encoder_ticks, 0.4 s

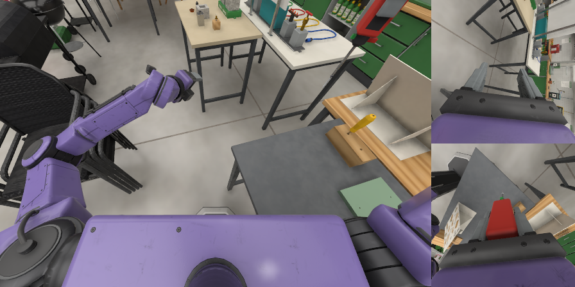R joints 155 25 32 52 78 151 -124, 506 -346 524, -3 -4 -100, 92 -40 -1, 46. L joints 67 45 119 120 15 84 83, 586 88 268, 79 -28 -55, 25 -67 70, 66. Torso joints 797. Base. Head 0 60. Camera 120 0 636, 49 0 -87, 0 -100 0
3807,2335,2410,2635,2937,3770,640,46,2813,2564,3407,3416,2223,2999,2995,66,797,0,0,2048,2047,2733

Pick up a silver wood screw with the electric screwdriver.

3806,2334,2408,2631,2936,3771,637,36,2813,2563,3406,3414,2222,3000,2995,66,797,2,0,2035,2047,2733
